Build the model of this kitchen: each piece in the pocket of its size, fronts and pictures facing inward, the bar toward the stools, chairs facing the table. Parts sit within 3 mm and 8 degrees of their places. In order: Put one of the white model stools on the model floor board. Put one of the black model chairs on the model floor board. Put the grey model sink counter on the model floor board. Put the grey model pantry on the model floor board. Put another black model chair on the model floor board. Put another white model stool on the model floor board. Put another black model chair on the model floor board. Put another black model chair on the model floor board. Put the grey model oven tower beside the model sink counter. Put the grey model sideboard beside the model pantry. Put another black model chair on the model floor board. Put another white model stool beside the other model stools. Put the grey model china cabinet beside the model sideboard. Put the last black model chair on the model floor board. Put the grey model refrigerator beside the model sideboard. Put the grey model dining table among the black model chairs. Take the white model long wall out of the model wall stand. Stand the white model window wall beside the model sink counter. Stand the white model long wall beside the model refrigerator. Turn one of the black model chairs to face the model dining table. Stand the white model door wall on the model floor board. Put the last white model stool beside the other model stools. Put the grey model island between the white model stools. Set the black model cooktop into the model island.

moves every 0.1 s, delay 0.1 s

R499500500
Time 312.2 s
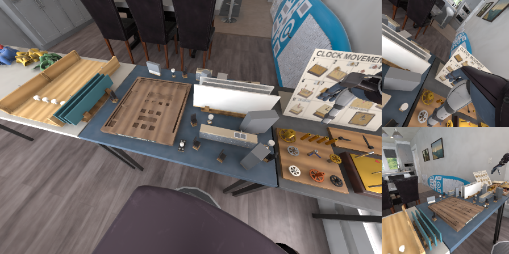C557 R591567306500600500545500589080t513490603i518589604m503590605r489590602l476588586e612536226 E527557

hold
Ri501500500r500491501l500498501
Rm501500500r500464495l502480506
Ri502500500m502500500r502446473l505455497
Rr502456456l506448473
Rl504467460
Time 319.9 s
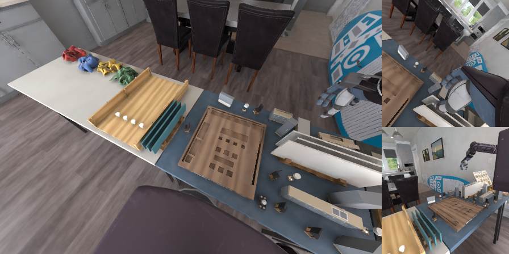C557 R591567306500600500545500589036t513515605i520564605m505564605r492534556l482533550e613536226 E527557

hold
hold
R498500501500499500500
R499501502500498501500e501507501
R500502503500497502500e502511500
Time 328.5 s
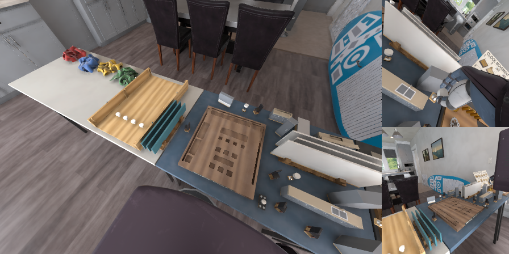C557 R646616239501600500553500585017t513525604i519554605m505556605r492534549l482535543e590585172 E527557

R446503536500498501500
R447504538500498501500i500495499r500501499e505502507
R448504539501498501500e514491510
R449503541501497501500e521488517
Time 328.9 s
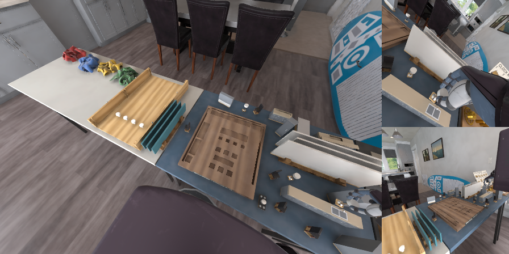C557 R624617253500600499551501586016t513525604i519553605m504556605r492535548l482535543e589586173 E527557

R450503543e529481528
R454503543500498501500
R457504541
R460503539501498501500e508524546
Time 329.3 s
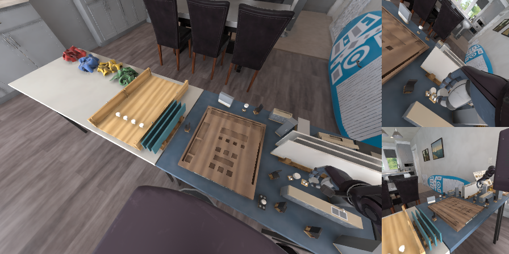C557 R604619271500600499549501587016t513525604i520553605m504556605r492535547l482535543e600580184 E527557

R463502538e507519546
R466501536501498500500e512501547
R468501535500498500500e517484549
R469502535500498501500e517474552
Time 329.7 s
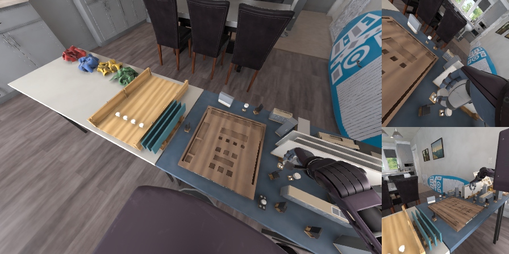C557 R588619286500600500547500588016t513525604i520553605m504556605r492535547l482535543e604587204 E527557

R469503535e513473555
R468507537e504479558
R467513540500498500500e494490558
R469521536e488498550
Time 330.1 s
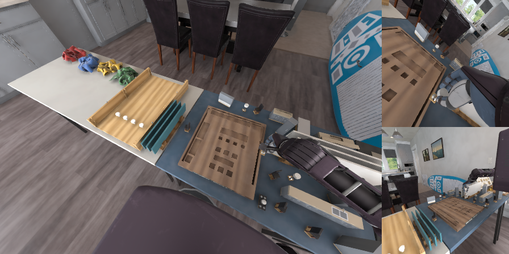C557 R575621301499600500545501589016t513525604i520553605m504556605r492535547l482535543e608578228 E527557

R476527527e487502537
R485528517t499514496m501490497r499501500e490502524
R492524508e494503512
R496516502
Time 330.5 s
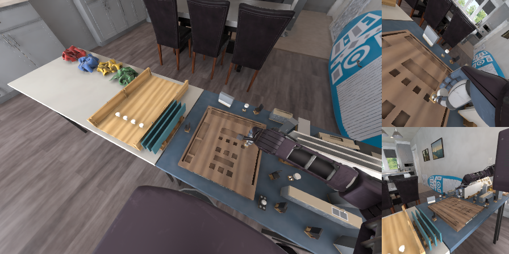C557 R565632314500600499544501590016t513525604i520553605m505556605r492535547l482535543e604577245 E527557

Rt499513496
Rt499509497i499498499m500492497
hold
Rt501510497
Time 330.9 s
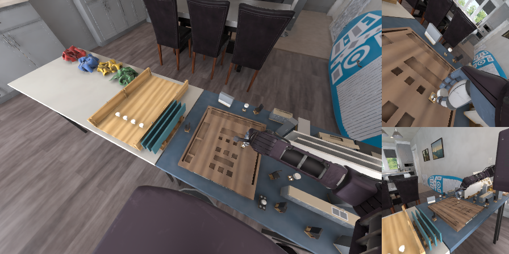C557 R564636314499600500544501590017t511525604i520552605m506556606r491536547l482535543e603579246 E527557

Rm499492497
hold
R500500499
hold
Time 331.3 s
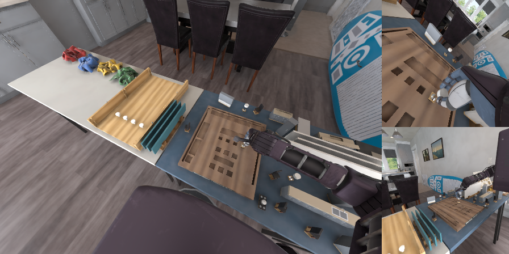C557 R564636314499600500544501590017t512525604i520553605m505556606r491536547l482535543e603579246 E527557

hold
hold
R499501503497499498500
R499502505495499497500e496493514
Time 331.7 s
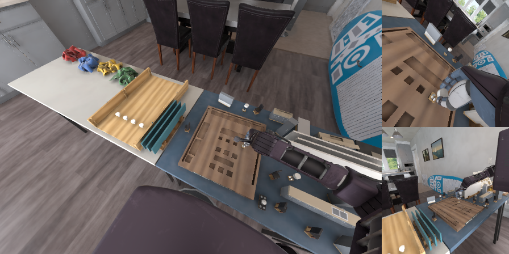C557 R565636314500600499544501590017t512525604i520553605m505556606r491536547l482535543e603579246 E527557

R499503504496500498500e497492512
R499504501498500499500e499494507
R499504500
R500503500
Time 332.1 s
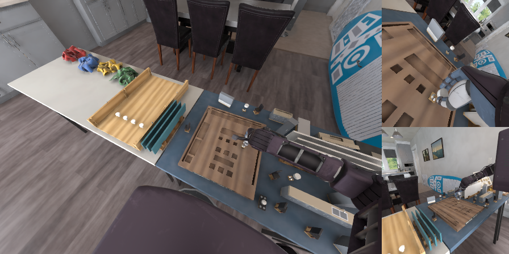C557 R565638315502600494543504590017t512525604i520553605m505556606r491536547l482535543e602576250 E527557

R500503500
R500504500
hold
hold
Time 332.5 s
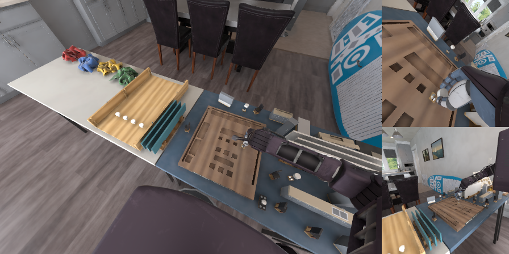C557 R565639315502600494543504590017t512525604i520553605m505556606r491536547l482535543e601577250 E527557

hold
R499501500t501505499i500499500m500496499
R499503500t500501500i500499500m500499500
Rt500498500i500502500m500502500
Rt500496500i500504500m500504500
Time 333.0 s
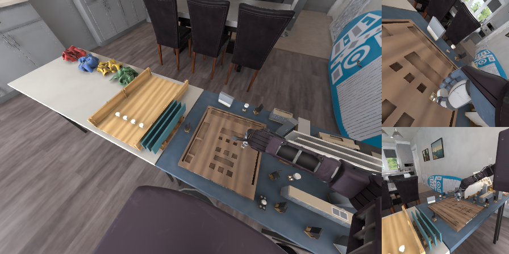C557 R565640315502600494543504590018t512524604i520553605m505556606r491536547l482535543e601577250 E527557

Rt500494499i500507500m500506499r500500501l500500501
Rt500495500r500500503l501497503
Rm500502499r500499503l500499503
Rr500498505l501498505 E494500
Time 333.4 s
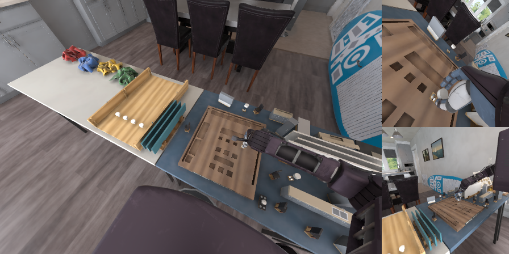C557 R565640315502600494543504590029t512519604i520559605m505562605r491536548l482535544e601577250 E527557

Rm500499500r500499503 E473500
Rr500500503l500499503 E440501
Ri500501500r500500502 E407502
Rl500500501 E381502
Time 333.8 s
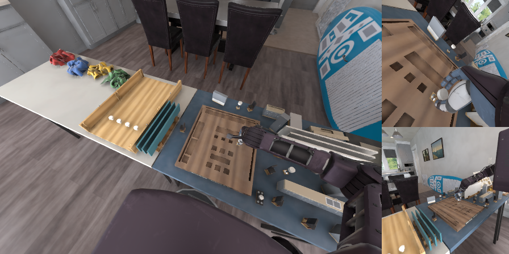C558 R557640322503600494534504594031t512517604i520560605m505561605r491535553l482533548e599577260 E521557

Rr500500501l501500501 E368502
Rr500500501 E371502
E389502
E422501
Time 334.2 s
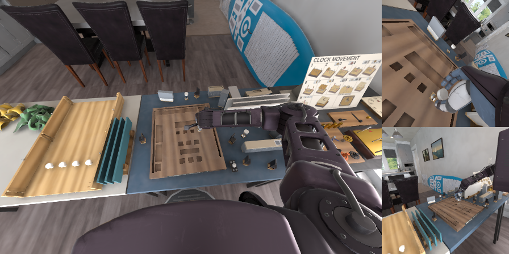C558 R502640338505600497482504598031t512517604i520561605m505561605r491535554l482532550e570577307 E491558

Rr500499501
hold
hold
hold
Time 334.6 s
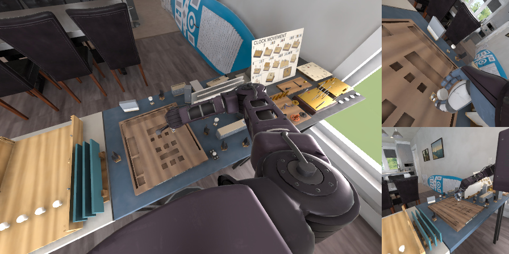C558 R474640335506600498457504590031t512517604i520561605m505561605r491534556l482532550e547577323 E475558

hold
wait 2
R500485499e501488504
R501470499500499500500e504479506
R505460502500497502500e514474505
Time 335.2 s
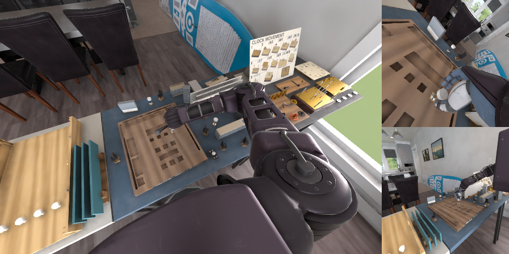C558 R473638335506600498456504590031t512517604i520561605m505561605r491534556l482532550e547575324 E475558

R512459505499494504500
R524464508498489507500
R535472510496485510500
R548484508494480512500
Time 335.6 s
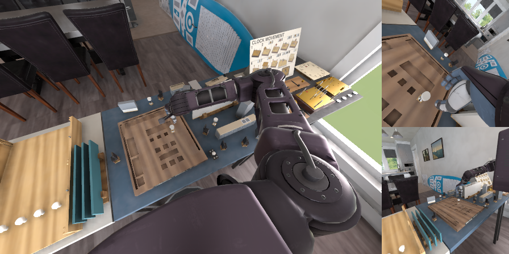C558 R479622337500600497447502585031t512517604i520561605m505561605r491534556l482532550e559565323 E475558

R556493504492477513500
R553500500493480512500
R547506497494484511500
R541513495494487509500
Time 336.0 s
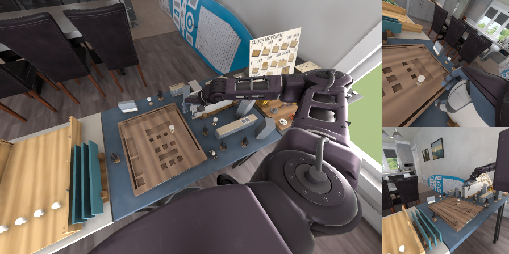C558 R499618339485598485425499566031t512517604i520561605m505561605r491534556l482532550e584557309 E475558

R536521494494489507500
R528527494496491505500
R516529496498494503500
R506523498499497501500
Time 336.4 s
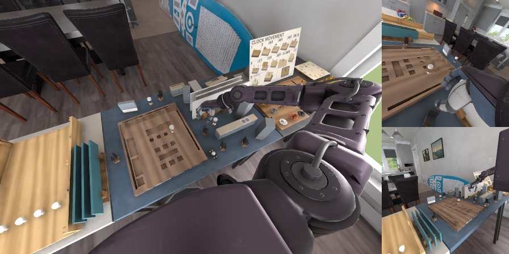C558 R515626337478594475415494553031t512517604i520561605m505561605r491534556l482532550e592557301 E475558

R501512498
hold
hold
hold
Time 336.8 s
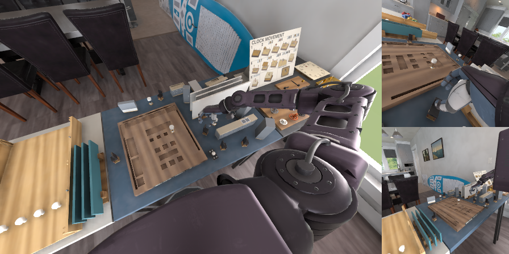C558 R517632336478594473414494550031t512517604i520561605m505561605r491534556l482532550e592560301 E475558

hold
hold
Re502506496
hold
Re502507496
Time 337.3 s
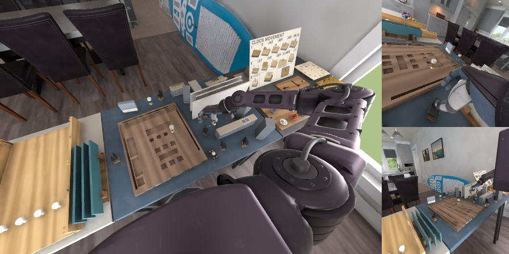C558 R517632336478594473414494550031t512517604i520561605m505561605r491534556l482532550e592561301 E475558

Re502509495
Re502509495
Re502509495
hold
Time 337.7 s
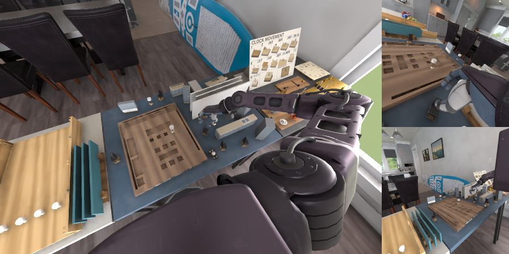C558 R517632336478594473414494550031t512517604i520561605m505561605r491534556l482532550e593564299 E475558

hold
hold
R499511500500499500500t501505500i500497500m500495500
R499523501
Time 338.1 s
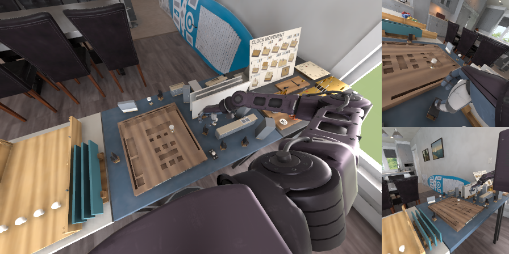C558 R517632336478594473414494550031t512517604i520561605m505561605r491534556l482532550e593565298 E475558

R499526501t500505500i500497500m500495500
R499520500t500503500i500497500m500497500
R499511499t500502500i500497500
Ri500501501
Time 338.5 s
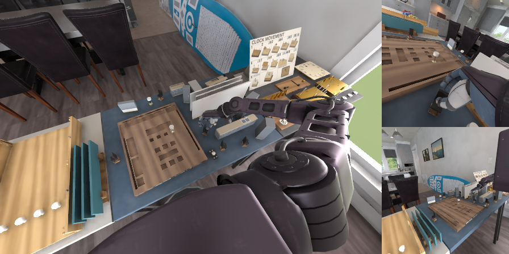C558 R517642336478594473413494550021t513523605i520557605m505555605r491534556l482532550e590571299 E475558

Rt500506499i500499500m500497499r500500499
Rt500502500m500499500
Rt500504500i500495500m500496500r500501500
Rt500503500m500496500r500500501
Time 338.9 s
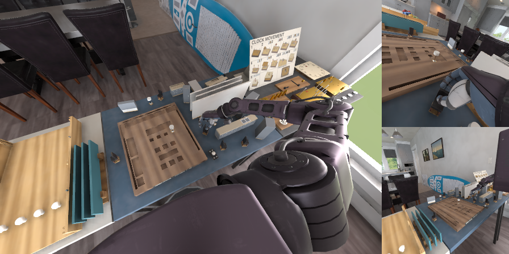C558 R517642336478594473413494550016t513526604i520556605m505553605r491534555l482532550e590571299 E475558

Rt500504500i500496500m500496500
Rt500504500i500495500m500496500
Rt500503500i500495500m500496500
Rt500504500i500495500m500496500
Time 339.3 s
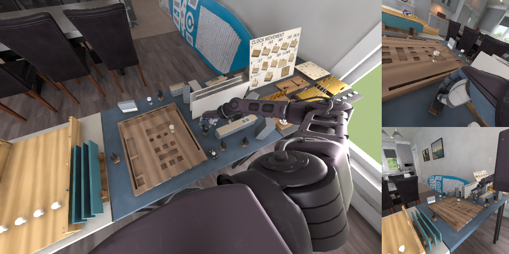C558 R517642336478594473413494550006t513530604i520550605m505548605r492534556l482532550e590571299 E475558

Rt500504500i500495500m500495500
Rt500501500i500498500m500499500
Rt500505498i499497499m500498499r500500499
Rt501511496i499496498m500496498r500500497l500500498
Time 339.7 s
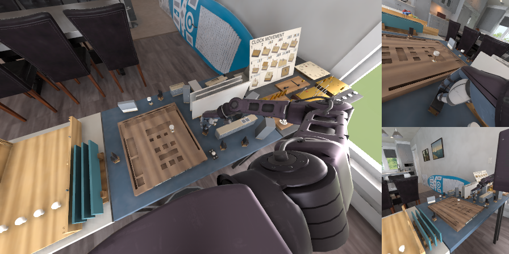C558 R517642337478594473413494550004t513531605i520547606m505546606r492534556l482532550e590571299 E475558

R499498500t501514495i499495498m499495497
R496487499i499495498l501500498
R491475498500502500500i498493498m499493497r500500498l501501498
R480471496500506500500r500500498
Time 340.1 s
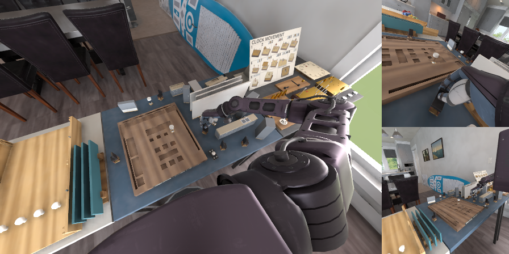C558 R516638336478594473414494550002t513532604i520547605m505546605r492533553l482533548e591570299 E475558

R470474494500510500500r500500498l500500498
R461481490500513500500
R455487486500515500500r500500498l500500498e486517508
R451493482500518500500e480531507
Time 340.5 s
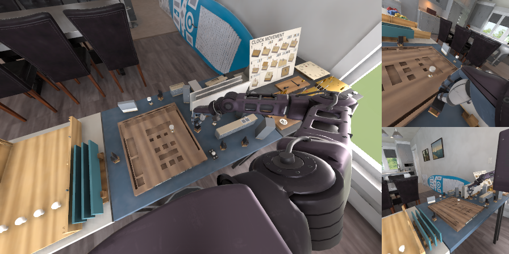C558 R503629334475594477422494562001t513532604i519547606m505546605r492533551l482533546e590568301 E475558

R447498479500522500500
R449503477500523501500r500501498l500501499
R454508475501523501500
R467512479501518501500
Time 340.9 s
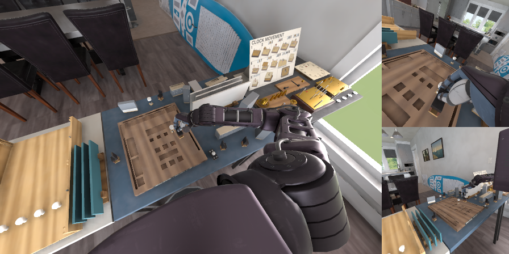C558 R481629325468594485444494583001t513532604i519547606m505546605r492534549l482534544e578585304 E475558

R481515486500511500500
R493513493500505500500
Rr500501499l500501499
R499501499
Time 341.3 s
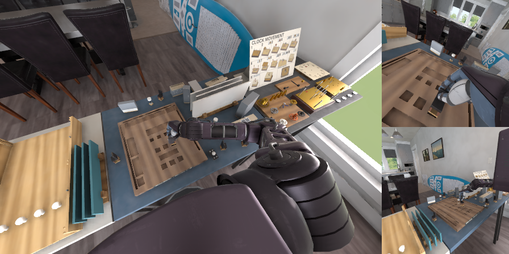C558 R474634320466594491457494590001t513532604i519547606m505546605r492534548l482534544e568598301 E475558

hold
hold
hold
R500501499502496501500
R500502499503493503500
